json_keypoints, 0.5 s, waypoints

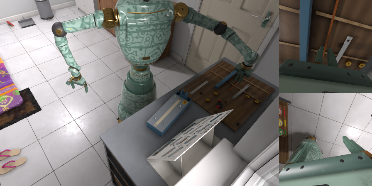R 102 -523 682, 0 0 -100, -56 -83 0, 110. L 431 632 855, 0 0 -100, 89 45 0, 15. Base. Camera 1238 -353 1798, -65 19 -73, 24 97 3
{"right": {"points": [102.1, -523.0, 802.3, 138.9, -469.3, 682.3, 66.1, -577.0, 682.3]}, "left": {"points": [430.6, 631.9, 975.5, 446.1, 640.3, 855.5, 415.1, 624.5, 855.4]}, "base": [0.0, 0.0, 0.000]}

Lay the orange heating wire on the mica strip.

{"right": {"points": [102.1, -523.0, 802.2, 138.8, -469.3, 682.2, 66.0, -577.0, 682.1]}, "left": {"points": [432.7, 631.1, 949.4, 448.2, 639.5, 829.4, 417.1, 623.7, 829.3]}}
